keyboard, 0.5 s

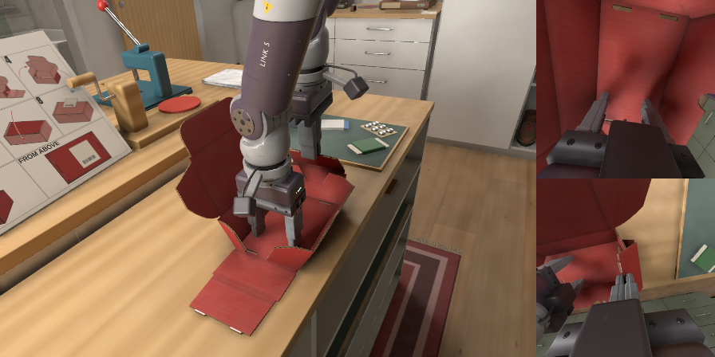R 55 297 557, 5 100 6, 50 -8 86, 5. L -15 392 446, 3 100 6, 85 1 -52, 59. Base. Camera 407, -4 53 84, 100 7 0

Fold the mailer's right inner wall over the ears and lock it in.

R> f5 x5
